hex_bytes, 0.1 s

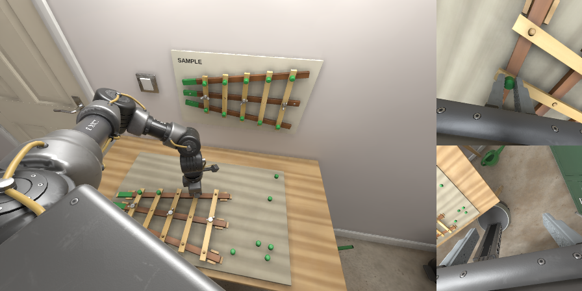R 519 242 65, 0 100 0, 84 0 -54, 110. L -91 735 422, 1 100 0, 13 0 -99, 17. Base. Head 33 47. Camera 781, 0 73 69, 100 0 0

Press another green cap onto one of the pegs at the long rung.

800800800800800800000800800800800800800BC5800800800800800
